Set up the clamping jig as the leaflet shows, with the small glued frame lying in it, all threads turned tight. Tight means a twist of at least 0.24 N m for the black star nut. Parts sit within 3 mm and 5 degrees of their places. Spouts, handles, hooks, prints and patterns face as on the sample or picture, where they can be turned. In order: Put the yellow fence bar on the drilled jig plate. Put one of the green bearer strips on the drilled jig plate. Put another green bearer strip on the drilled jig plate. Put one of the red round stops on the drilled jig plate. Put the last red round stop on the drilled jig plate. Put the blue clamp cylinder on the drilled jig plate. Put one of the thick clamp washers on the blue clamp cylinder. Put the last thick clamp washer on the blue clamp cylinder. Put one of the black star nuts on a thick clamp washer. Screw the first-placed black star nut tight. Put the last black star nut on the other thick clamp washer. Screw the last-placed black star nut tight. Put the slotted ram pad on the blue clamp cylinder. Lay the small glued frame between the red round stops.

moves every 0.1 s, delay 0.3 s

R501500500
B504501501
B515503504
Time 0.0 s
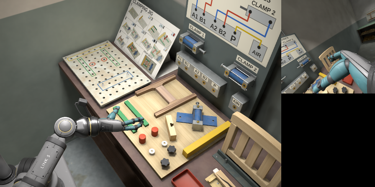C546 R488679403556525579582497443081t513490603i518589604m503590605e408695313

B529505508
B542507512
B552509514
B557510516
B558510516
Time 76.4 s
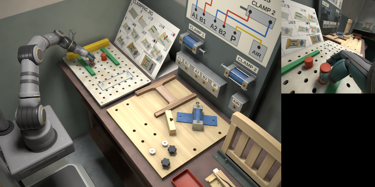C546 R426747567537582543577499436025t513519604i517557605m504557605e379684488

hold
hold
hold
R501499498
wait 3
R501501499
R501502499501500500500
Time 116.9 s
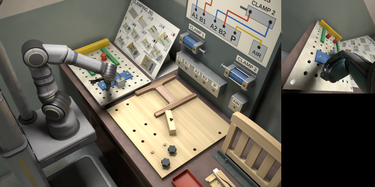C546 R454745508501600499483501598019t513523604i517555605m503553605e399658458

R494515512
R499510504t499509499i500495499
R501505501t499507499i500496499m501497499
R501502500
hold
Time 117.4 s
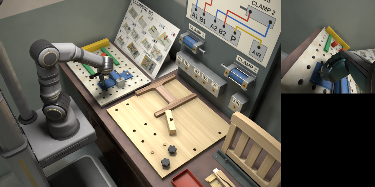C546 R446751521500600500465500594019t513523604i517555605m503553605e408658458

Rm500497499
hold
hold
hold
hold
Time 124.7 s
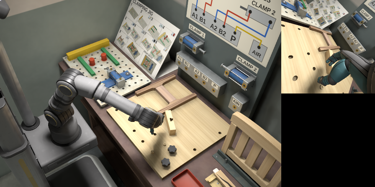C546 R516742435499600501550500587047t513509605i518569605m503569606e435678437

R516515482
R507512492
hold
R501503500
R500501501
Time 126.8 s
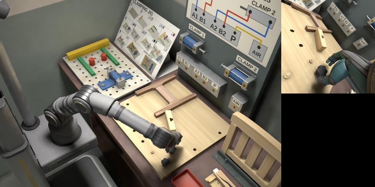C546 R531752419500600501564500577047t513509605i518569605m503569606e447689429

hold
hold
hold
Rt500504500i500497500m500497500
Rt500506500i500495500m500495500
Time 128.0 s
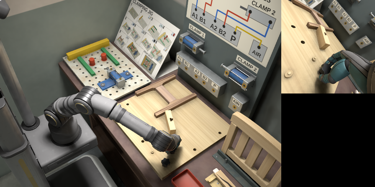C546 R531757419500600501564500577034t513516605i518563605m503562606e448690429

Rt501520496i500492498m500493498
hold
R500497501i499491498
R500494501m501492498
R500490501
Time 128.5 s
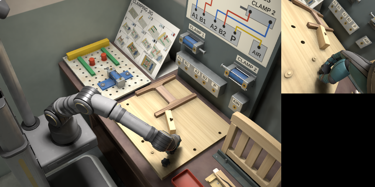C546 R531757419500600501564500577031t513516604i518559605m503560605e448690429

R500487502
R497482510500498500500
R492478521500494500500
R485478537500489500500
R479482551500485500500
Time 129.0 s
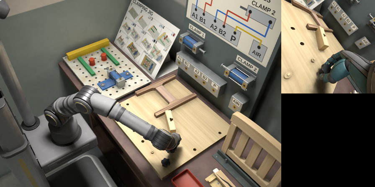C546 R531754420500600501564500577030t513517605i517559605m503560606e448689429

R475487560500482500500
R473491564500481500500t502519495i500489497
R473494564500480501500t502521494i500487496m500491497
R473495565500480501500t502523493i500486496m500490497
R473496564500480501500i499486496
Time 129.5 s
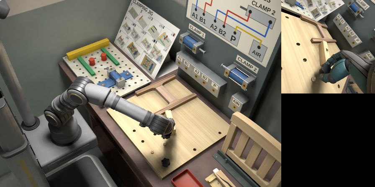C546 R525746435500600500551499586030t513517605i517559605m503560606e442682435

R473496565500480500500
R473496565500480500500
R473496565500481500500
R473496564500481501500
R473496564500481501500
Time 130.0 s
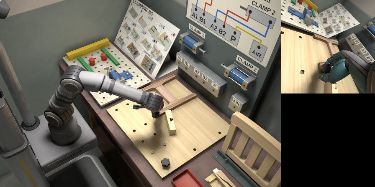C546 R513744463500600500524500597029t513518604i518559605m503560605e435676444

R473495564501480500500
R473496564501480500500
R473496564501480500500
R473496565500481500500
R473496565500481500500
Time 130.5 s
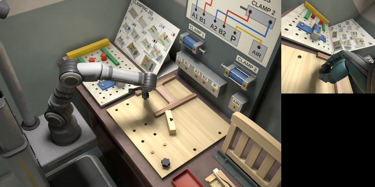C546 R502743487500600499498501600029t513518604i518559605m503560605e432674450

R473496565500481500500
R473497564500481501500
R474499563501481500500
R475504560501481500500
R478510554501484500500
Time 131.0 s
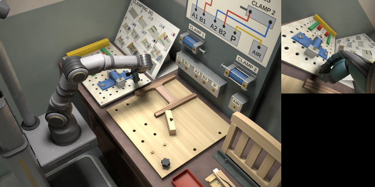C546 R489741518500600499467501594029t513518604i518559605m503560605e435676456

R484515538501489500500
R491518521500494500500
R497514507
hold
R501503499501500500500
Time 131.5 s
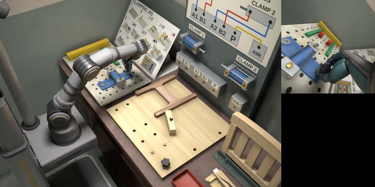C546 R479743542500600500444500583029t513518604i518559605m503560605e443682466

hold
hold
hold
hold
hold
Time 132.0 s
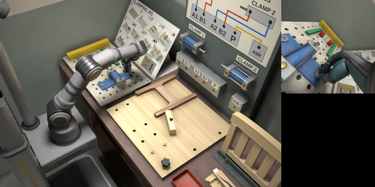C546 R478747544500600500443500582029t513518604i518559605m503560605e445684467

hold
hold
Rt500523493
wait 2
R500501498
R500503498
R500506498
R500507499
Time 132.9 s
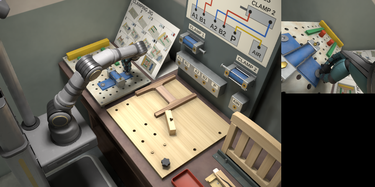C546 R478747544500600500443500582029t512518604i518559605m503560606e445684467

R500507499
R500506500
R500504500
R501502500500504500500
R501502500499522500500
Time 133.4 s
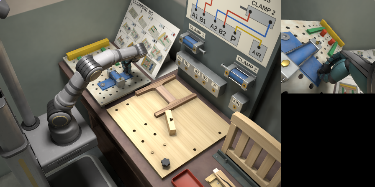C546 R478750543500600500443500582029t512518604i518559605m503560606e445684467

R501502501499543500500t502523493
R501503501499560500500
R501502500500563500500
R501499500501547500500
R501496499
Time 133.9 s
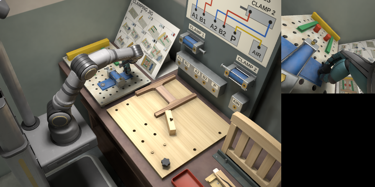C546 R478750543500600500461500592029t512518604i518559605m503560605e441680466

hold
hold
hold
hold
Rt502512498i500493499m501494499
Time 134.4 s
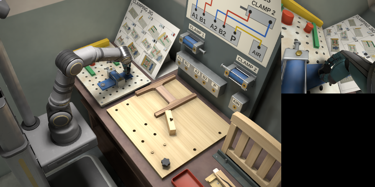C546 R478750544500600500519500598029t512518604i518559605m503560606e427674463

Rt500499500i500499500m500499500
Ri500501500m500501500
Rt500499500i500501500m500501500
R501498499t500498500i500502500m500502500
Rt500497500i500502500m500502500
Rt500493500i499507500m500507499
Rt500495500m500506499
Ri500505500m500504499
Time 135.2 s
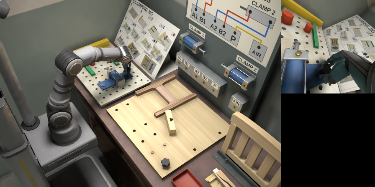C546 R478750544500600500519500598034t512516605i518562606m503563606e427674463

Rt501499500
R497500505
R492501516
R491501525
R495501530
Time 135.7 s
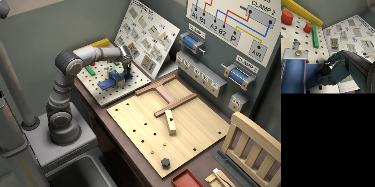C546 R478749544500600500519500598046t512510605i518568606m503569605e427674463

R506500528t500503500
R518500522t498506500
R527501510t496507500
R530501495t493505500
R524501482t491501500
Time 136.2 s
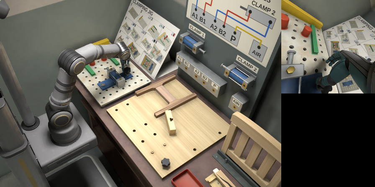C546 R475750553499600500519500598051t516505605i518569606m503569605e430676468

R512501472t491496500
R497501471t493490500
R483501477500500500500t498489500
R476501489t501489500
R473500503t505492501
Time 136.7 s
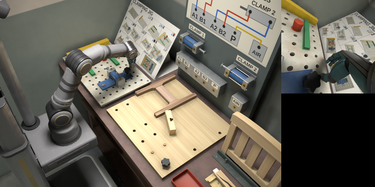C546 R485750552500600500519500598036t510520604i518569606m503569605e435678469

R479500515t508496501
R489500524t509501501
R504500526t508506501
R517501522t504509500
R526501510t500511500
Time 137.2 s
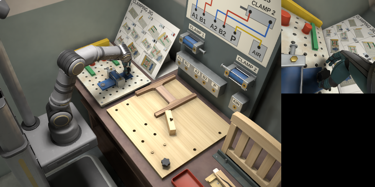C546 R477750548500600500519500598054t507502604i518569606m503569605e429675465

R529501495t495510500
R524501482t493505500
R513502473t491499501
R498503469t490491501
R482504470t493485502
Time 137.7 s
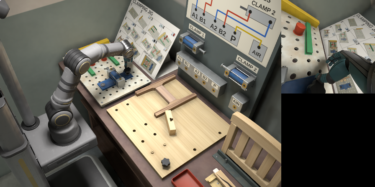C546 R481750556500600500520500598041t522515604i518569606m503569605e434678470

R476504478t498482501
R481503487t504486501
Rt505492500
Rt504500500
Rt503504500
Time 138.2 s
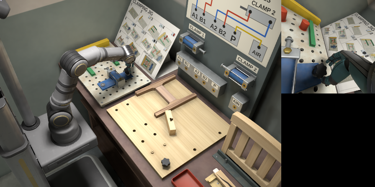C546 R481750545500600500519500598044t506512604i518569606m503569605e430675464

hold
hold
hold
R494498511t501501500
R489498521
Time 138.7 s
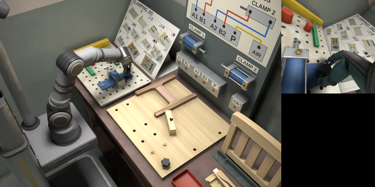C546 R478751544500600500519500598047t512509604i518569606m503569605e428674463

R491498529
R499499530
R512499525
R523500517t497506500
R528500502t494506500
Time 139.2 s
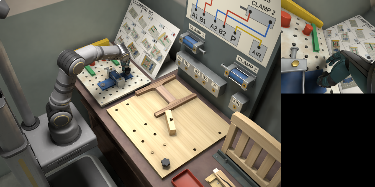C546 R475750550500600500519500598051t514506604i518569606m503569605e429675465

R528500489t492503500
R519501477t491499500
R506502470t492493501
R489503470t496490501
R478503475500498500500t500489501
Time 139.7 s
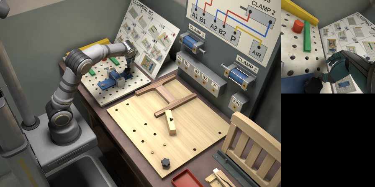C546 R483750554500600500519500598037t514519604i518569606m503569605e435678470

R479502483500492500500t504490500
R487501491500482500500t506493500
R496500496500468500500t505498500
R500500498500458501500t503502500
R500500499500466501500t502504500
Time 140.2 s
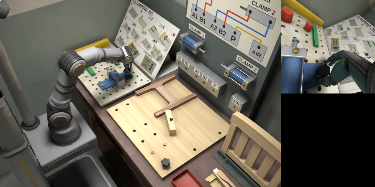C546 R479751545500600500516500599047t507509604i518569606m503569605e430675464

Rt501503500
R500500499500493500500
hold
R501500499
hold
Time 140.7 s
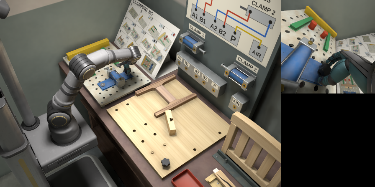C546 R478751544500600500472500596047t512510604i518569606m503569605e439679464

Rt500505500i500495500m501495500
hold
Rt500505500i500495500m500495500
Rt500504500i500494500m500495500
Rt500504500i500494500m500495500
Rt500504500i500494500m500495500
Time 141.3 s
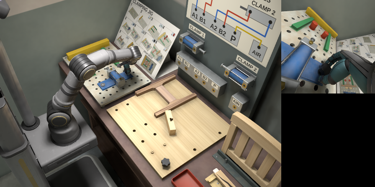C546 R478751544500600500471500596039t512513604i518565606m504565605e440679464

Rt500501500i500498500m500499500
Rt501509498i499493498m500498499
Rt502518496i499488497m500495498
Rt502523493i499484495m500493497
R501499500500505500500t502522494m500493498
R501499500500513500500t502523494i499483495m500491498
R501499500500527500500
R501500501500543500500
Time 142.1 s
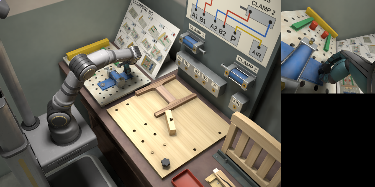C546 R478751544500600500471500596030t513517604i518560606m503561605e440679464

R501500500500553500500t501523493
R501500500500555499500
R501500499500552499500
R501500499500549500500
R501500500501547500500e476497514
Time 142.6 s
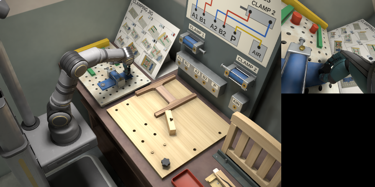C546 R478751544499600499514501599029t513517604i517559605m503560605e430675463

R501500500500548500500
R502500499500553499500e483503524
R503499499499558499500
R503499499499563498500
R503499498499565498500
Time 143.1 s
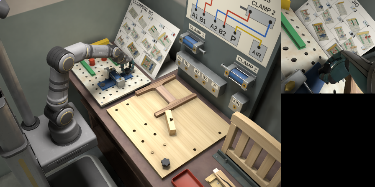C546 R478751544499600500572501570029t513518604i517559605m503560605e418672468

R502499498499566498500
R502499498499566499500
R501499498500566500500
R501499498500566500500
R500499498500566500500
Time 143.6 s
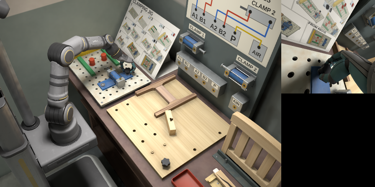C546 R479751544500600501598500481029t513517604i517559605m503560605e415677483

R500499498499564500500
R499499498499549500500
R498499498499531500500
R498499498500515501500
hold
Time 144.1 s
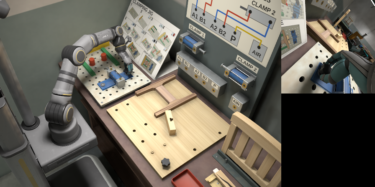C546 R480752544500600501548500412029t510517604i518558605m503560605e424695502

Rt507523494i499486496
R498499499500501500500
hold
Rt509524494m500491497
hold
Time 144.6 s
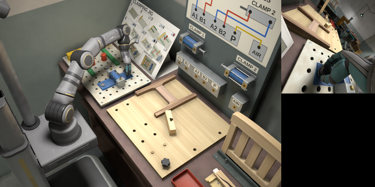C546 R480752544500600500512500401030t508517604i518558605m503561606e429703505

hold
R500500500
R501501500500500500500
hold
Rt510524493
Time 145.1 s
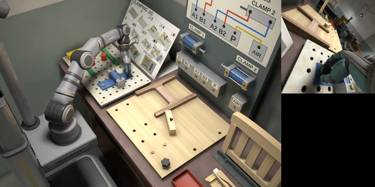C546 R480752544501600500512500401030t509517604i519558605m503561605e429703505

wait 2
Rt506514497i499492498m500495498
Rt500501500i500499500m500499500
Rt500499500i500501500m500501500
Rt500498500i500502500m500501500
Rt501498500i500502500m500502500
Rt501498500i500503500m500503500
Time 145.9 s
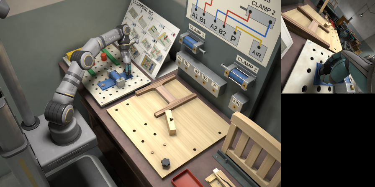C546 R480752544501600499512499401030t509517604i519558605m503561605e429703505

Rt502494500i499509500m500508500
Rt503495500m500506500
Rt503497500i499506500m500503500
hold
R500499499500496500500
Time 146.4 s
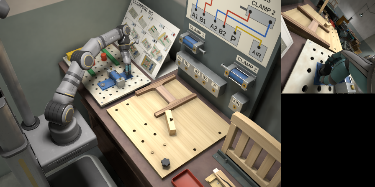C546 R480752544501600499511499401039t509513604i519563606m503566605e429704505

R500499499500489500500
R500498500500477500500
R500498500500462500500
R500498500500451500500
R499499500500445500500
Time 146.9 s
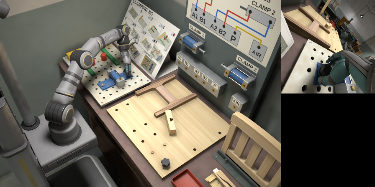C546 R480752544501600499516499401046t512510604i518569606m503569605e428702505

R499499500500443500500
R498499500500442500500
R498499500500442500500
R498500499500443500500
R498500500501450500500
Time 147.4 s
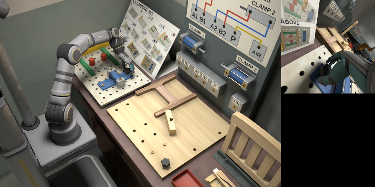C546 R480752544501600500574499433046t512510604i518569606m503569605e418686495

R499500499501464500500
R500499500501479500500
R501499500500490500500
R501499500
hold
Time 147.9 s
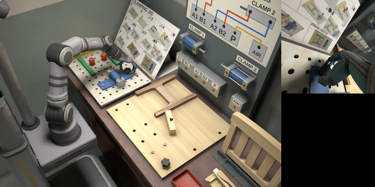C546 R479751544501600500600499498046t512510604i518569606m503569605e415675478

hold
Rt501503501i500498500m500497500
Rt501506501i500495500m500495500
Rm500495500
Rt500505500i500495500m500495500
Rt500505500i500494500m500495500
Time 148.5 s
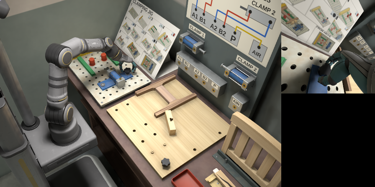C546 R479751544501600501599499512044t512511604i518568606m503567605e415674476

Rt500502500i500494500m500495500
Ri500498500m500499500
Rt500509498i500494499m500497499
Rt501518495i500489497m500495498
Rt502525492i499485495m500492497
R501500499500502500500t502523493
R501500499500518500500t502524493i499484496m501491498
R502500499500536500500
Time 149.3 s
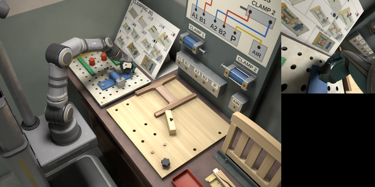C546 R479751544501600501599499512031t513517605i518560605m503561605e415674476

R502499499500539500500
R501500498500530500500t506524493i498485496m500491497
R501500498500516500500t510524493
hold
Rt513524493
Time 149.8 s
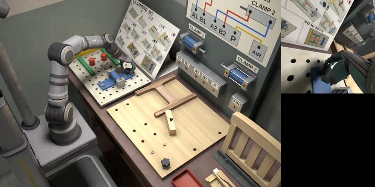C546 R479751545501600501598499478029t506518604i519559605m504561606e415677483

hold
hold
R501499498500513500500t514525493
R501499498500523500500
R501500498500525500500
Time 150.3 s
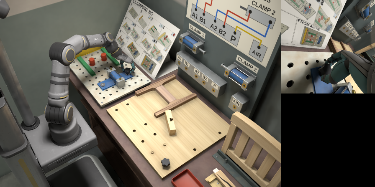C546 R479752545501600501595499470030t507518604i519559605m504561605e415679485

R500500498500520500500
R500500498500512500500t515525492
hold
hold
Rt516526492
